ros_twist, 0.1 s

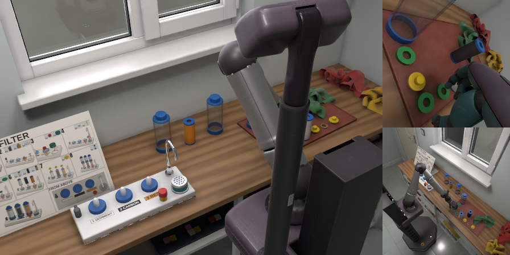R 420 -275 873, -16 -13 -98, 60 -80 0, 34, tips 15 13 125, 15 80 125, 6 44 74, -10 40 66, -22 39 60. Base. Camera -507 595 1868, 70 -37 -61, -49 -87 -4

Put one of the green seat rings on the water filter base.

twist: {linear: {x: 0.002, y: -0.001, z: -0.098}, angular: {x: 0.00, y: 0.00, z: 0.00}}
gripper: {position: 0.034}
thumb: {thumb_x: 0.000, thumb_y: 0.000, thumb_z: 0.000}
index: {index_x: 0.000, index_y: 0.000, index_z: 0.000}
middle: {middle_x: 0.000, middle_y: 0.000, middle_z: 0.000}
ring: {ring_x: 0.000, ring_y: 0.000, ring_z: 0.000}
little: {little_x: 0.000, little_y: 0.000, little_z: 0.000}
cmd_vel: {linear: {x: 0.000, y: 0.000}, angular: {z: 0.00}}
